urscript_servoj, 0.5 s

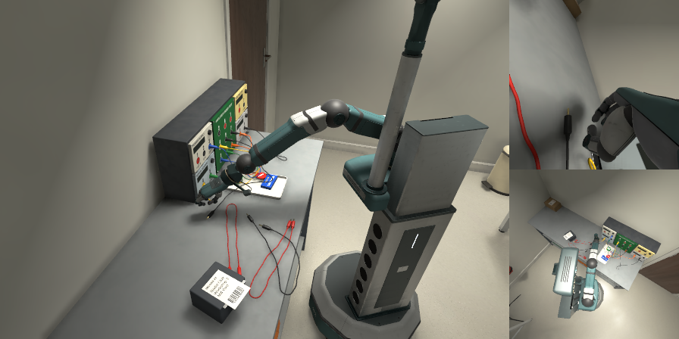R joints -88 59 66 2 -22, 93 783 38, 24 28 -93, -26 94 22, 2, tips 17 34 106, 18 58 108, 7 44 71. Torso joints 620. Base. Camera -839 797 857, 79 -18 -58, -22 -98 0
servoj([-1.5274, 1.0299, 1.1601, 0.0338, -0.3846])
rq_move(251)
set_thumb([0.017, 0.034, 0.106])
set_index([0.018, 0.058, 0.108])
set_middle([0.007, 0.044, 0.071])
set_torso([0.620])
set_base([0.000, 0.000, 0.0000])

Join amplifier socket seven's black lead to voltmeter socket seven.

servoj([-1.5029, 0.9786, 1.2848, -0.0609, 0.2475])
rq_move(223)
set_thumb([0.017, 0.028, 0.106])
set_index([0.017, 0.066, 0.108])
set_middle([0.006, 0.044, 0.074])
set_base([0.000, 0.000, 0.0002])
